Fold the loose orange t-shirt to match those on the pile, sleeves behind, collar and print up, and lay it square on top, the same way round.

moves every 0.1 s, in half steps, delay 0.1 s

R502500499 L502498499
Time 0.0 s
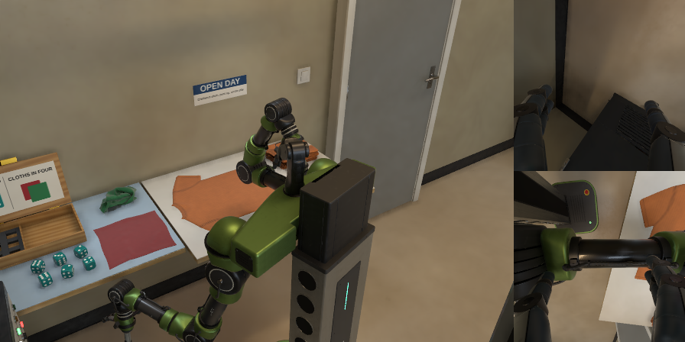C531 R530712600500600500427500568126t500425646i512574647m488574647e493733640 L360861539456588519563545437126t500575645i512426647m488426647e451813503

L511494495497508499500
L526490492493522500500
L540486487490532502500
L544482486488538504500
L546482485486540505500
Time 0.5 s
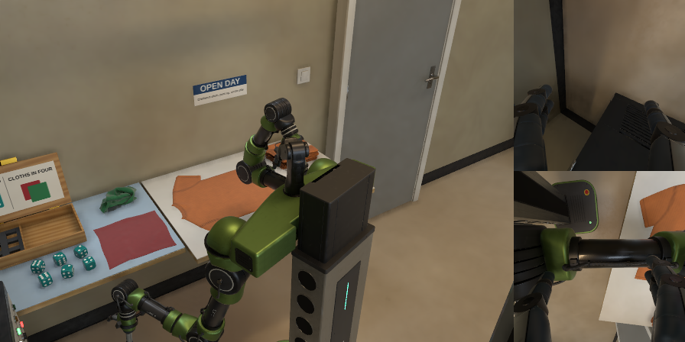C531 R530712600500600500427501568126t500425646i512574647m488574647e493733639 L364859538458588521553543427126t500575645i512426647m488426647e454814501

L544482486485540503500
L543482485487538502500
L541482486487538502500
L540482487487538502500
L540482487487540502500
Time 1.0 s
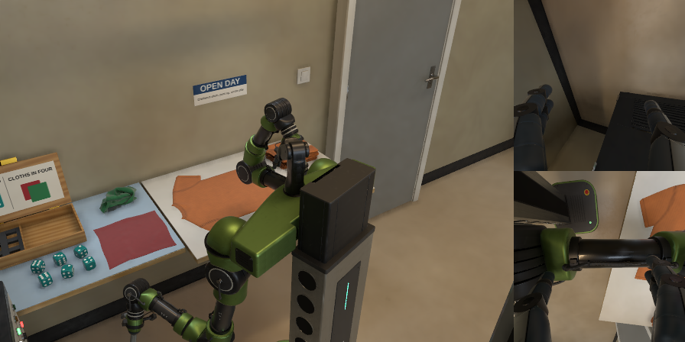C531 R530712600500600499427501568126t500425646i512574647m488574647e493733639 L374855534463590524528535411126t500575645i512426647m488426647e463817498

L540482487487540502500
L540482487487540502500
L538484488487538502500
L535484488486538505500
L534482489486538505500
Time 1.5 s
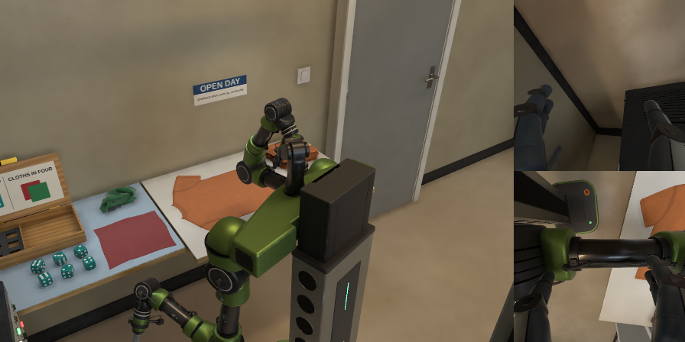C531 R530712600500600499427501568126t500425646i512574647m488574647e493733639 L382852532469592525499526403126t500575645i512426647m488426647e471818494

L535482488487540502500
L534482489487540502500
L534482489487540502500
L532482490487538502500
L531482488487538502500
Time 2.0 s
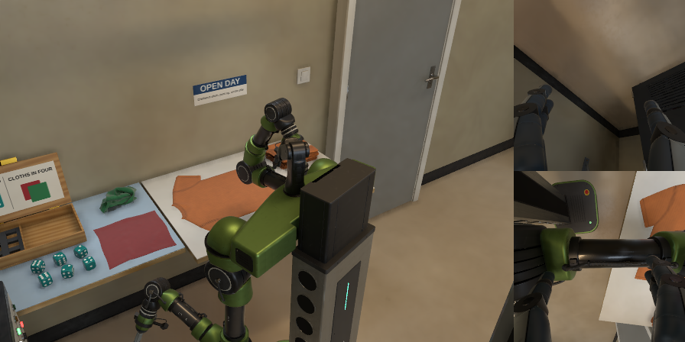C531 R530712600500600499427501568126t500425646i512574647m488574647e493733639 L390848529474594524469515406126t500575645i512426647m488426647e478819489

L531484488488538504500
L531484488488540504500
L529482489488540504500
L528482491487540502500
L528482491487538502500
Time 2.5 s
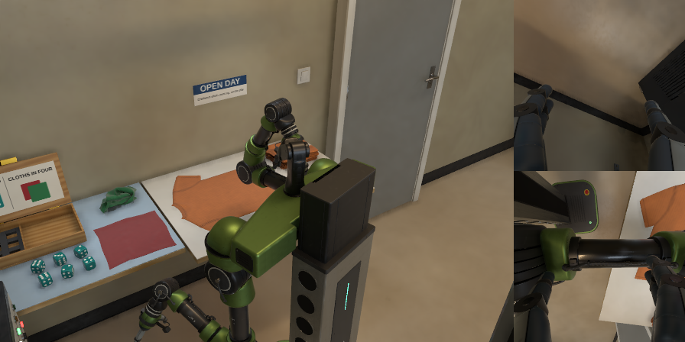C531 R530712600500600499427501568126t500425646i512574647m488574647e493733639 L396844527479595521442506419126t500575645i512426647m488426647e485819485

L528482491487538502500
L528482491487538502500
L526482492488540504500
L526484492488540504500
L524484493488540504500
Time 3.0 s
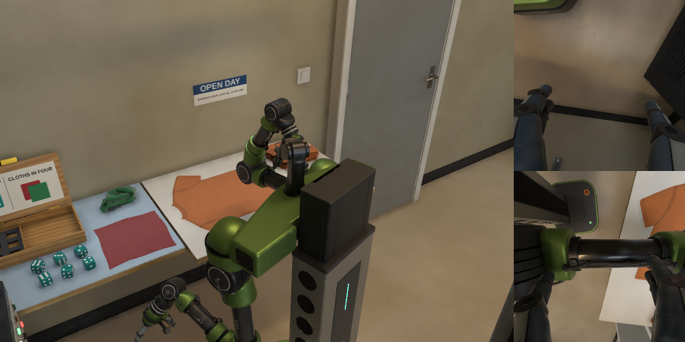C531 R530712600500600499427501568126t500425646i512574647m488574647e493733639 L402841525483597517421497439126t500575645i512426647m488426647e491818481

L520486494490530502500
L509492496494518502500
hold
hold
L502498499
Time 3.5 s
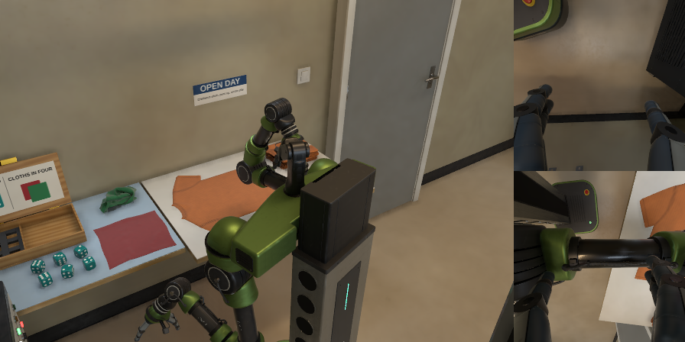C531 R530712600500600499427501568126t500425646i512574647m488574647e493733639 L405839524484598514411493454126t500575645i512426647m488426647e495817478

hold
R503496498
R502492499e500494500 L502492499e498494501
R502484499e500486500 L502484499e498486501
R502476499e500478500 L500476500e498476501
R502468499e500470500 L500468500e498468501
R501460497e500464500 L500460500e498460501
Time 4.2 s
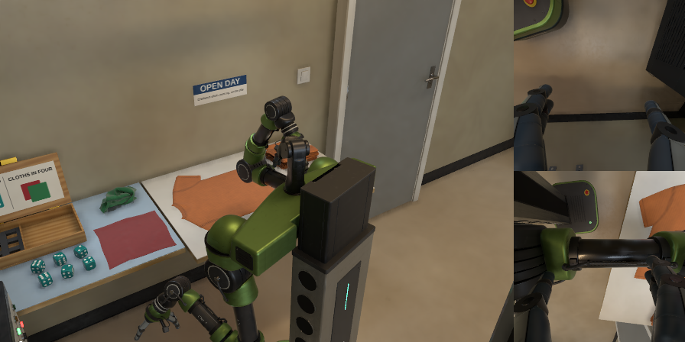C531 R530709600500600499427501568126t500425646i512574647m488574647e493731640 L405836524485598514412493454126t500575645i512426647m488426647e495816478

R501454497e499456498 L502452499e498454501
R502446496e500448500 L502446499e497452502
R503438498e500440500 L502438499e493452505
R502440499e500442500 L502440499e493452505
R502446499e500448500 L501446497e497452502
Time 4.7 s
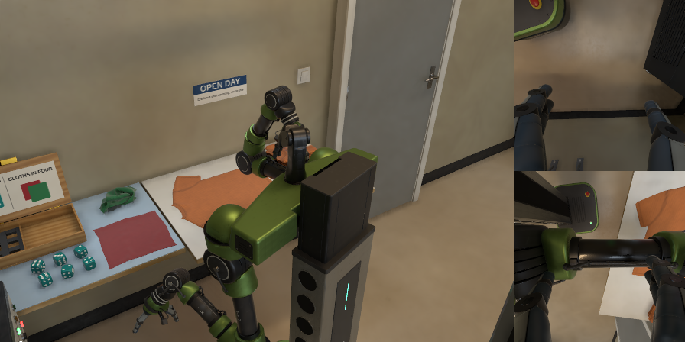C531 R530699600500600499427501568126t500425646i512574647m488574647e493720639 L405826524485598514412493454126t500575645i512426647m488426647e494806478

R502452499e500454500 L501452497e498452501
R502452499e500454500 L502452499e498452501
R502454499e500456500 L502452499e498452501
R502452499e500454500 L502450499e498452501
R503452498e500454500 L500452500e498452501
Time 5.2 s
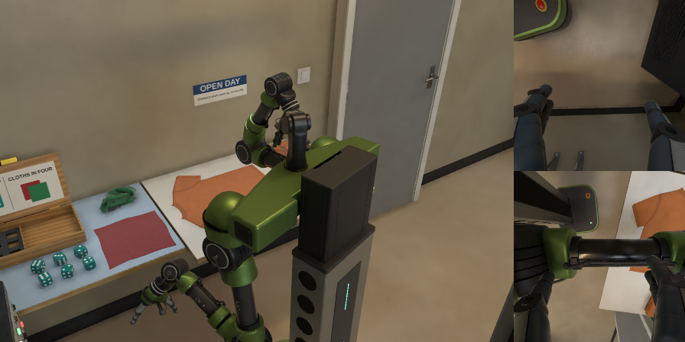C531 R530688600500600499427501568126t500425646i512574647m488574647e493709640 L405815524485598514412493454126t500575645i512426647m488426647e494795479

R502452496e500454500 L500452500e498450501
R501450497e499452498 L502450499e498450501
R501450497e499452498 L502450499e498450501
R502450499e500452500 L502450499e498450501
R502448499e500450500 L502448499e498450501
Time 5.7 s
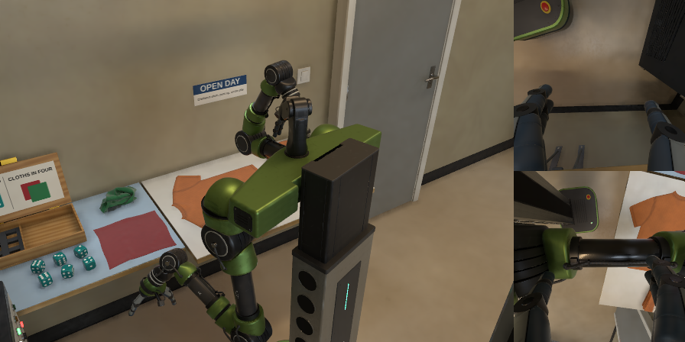C531 R530678600500600499427501568126t500425646i512574647m488574647e493698640 L405805524485598514412493454126t500575645i512426647m488426647e494785479

R502448499e500450500 L502448499e498450501
R502448499e500452500 L501448497e498450501
R503450498e500452500 L501450497e498450501
R503452498e500454500 L501452497e498450501
R503452498e500454500 L502452499e498450501
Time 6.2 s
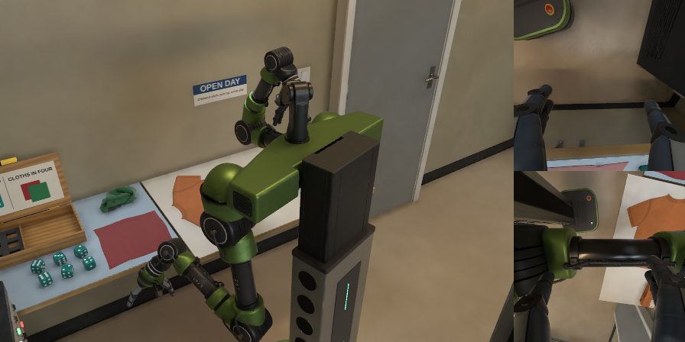C531 R530666600500600499427501568126t500425646i512574647m488574647e493687640 L405793524485598514412493454126t500575645i512426647m488426647e494774479

R502452499e500454500 L502452499e498450501
R501450497e499454498 L502450499e498450501
R501448497e499450498 L502448499e497450502
R501448497e499450498 L502448499e497450502
R502450499e500452500 L500450500e497450502
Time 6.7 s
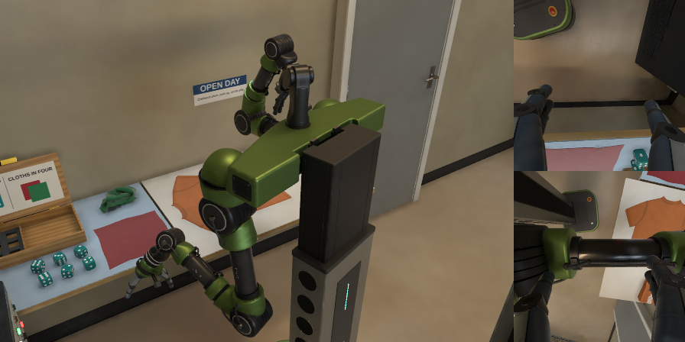C531 R530655600500600499427501568126t500425646i512574647m488574647e493676640 L405782524485598514412493454126t500575645i512426647m488426647e494763479

R503450498e500452500 L500448500e497450502
R503452498e500454500 L502450499e498450501
R503450498e500452500 L502448499e498450501
R502448499e500452500 L502450499e498450501
R502448499e500450500 L502448499e498450501
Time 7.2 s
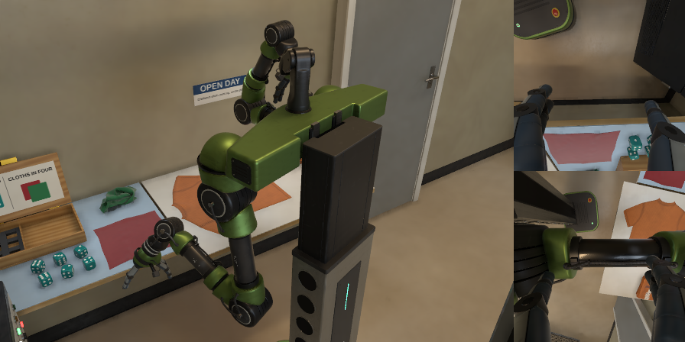C531 R530645600500600500427501568126t500425646i512574647m488574647e493665640 L405772524485598514412493454126t500575645i512426647m488426647e494752479

R501450497e500452500 L502450499e498450501
R501450497e500452500 L501450497e498450501
R503450498e500452500 L501450497e498450501
R503450498e500452500 L502450499e498450501
R503450498e500452500 L502450499e498450501
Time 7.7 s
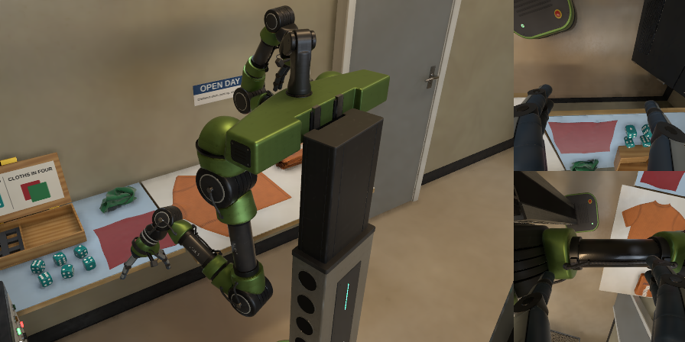C531 R530633600500600499427501568126t500425646i512574647m488574647e493654640 L405760524485598514412493454126t500575645i512426647m488426647e494741479

R502448499e499452498 L502448499e498450501
R501448497e499452498 L502448499e498450501
R501452497e499454498 L502452499e498450501
R502458496e500462500 L502458499e502450499
R503466498e502470499 L502466499e503454498
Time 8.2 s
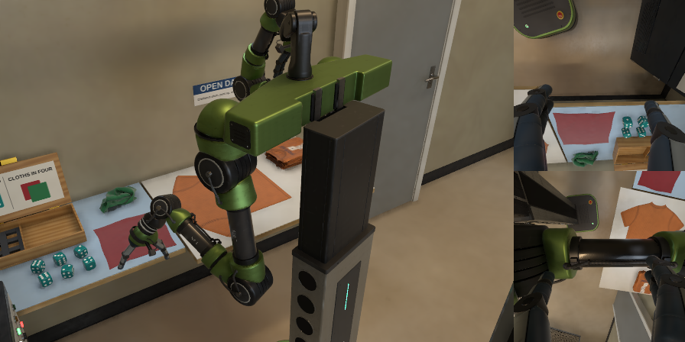C531 R530623600500600499427501568126t500425646i512574647m488574647e493643639 L405750524485598514412493454126t500575645i512426647m488426647e494729479

R503474498e502478499 L502474499e502464499
R502484499 L502482499e500480500
hold
hold
hold
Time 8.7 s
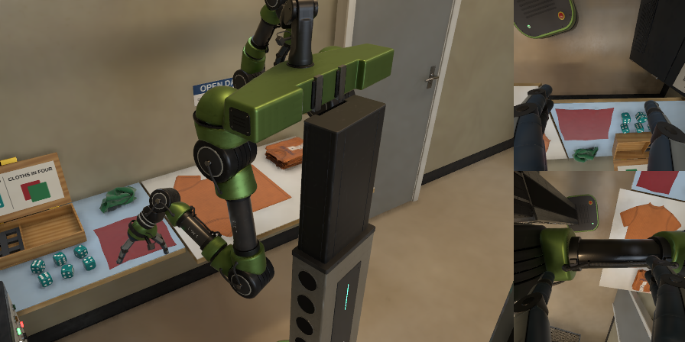C531 R530617600500600500427500568126t500425646i512574647m488574647e493639639 L405744524485598514412493454126t500575645i512426647m488426647e495722478

L501498497
hold
hold
R503498498 B501499499
B505495496
B512488491
